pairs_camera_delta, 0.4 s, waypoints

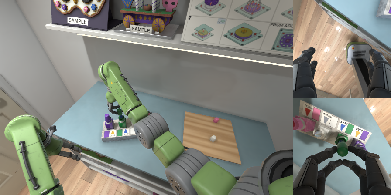R -162 66 730, -1 71 71, -86 35 -36, 21, tips 18 -17 146, 18 20 147, -18 6 142, -18 -6 142. L -391 276 585, 0 71 71, 99 -12 12, 126, tips 18 74 147, 18 -74 147, -18 -74 147, -18 74 147. Base. Head -10 45. Camera 759, 0 -71 -71

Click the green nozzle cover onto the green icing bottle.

R: position x=+0 y=+0 z=+3 rotation rx=+0.1 ry=+0.1 rz=+0.2 grip=-16 thumb thumb_x=+0 thumb_y=+21 thumb_z=-9 index index_x=+0 index_y=-32 index_z=-16 middle middle_x=+0 middle_y=-17 middle_z=-9 ring ring_x=+0 ring_y=+17 ring_z=-9 | L: position x=+1 y=+0 z=+0 | base forward=+0 left=+0 turn_left=+0.0 | head pan=+0.3 tilt=+0.0
